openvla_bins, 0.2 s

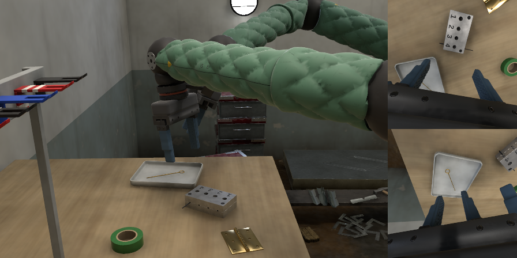R -12 -4 1038, -39 91 17, 27 29 -92, 35. L -25 47 903, 15 96 23, -57 27 -78, 85. Camera 447, -3 -95 -31

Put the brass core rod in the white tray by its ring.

done
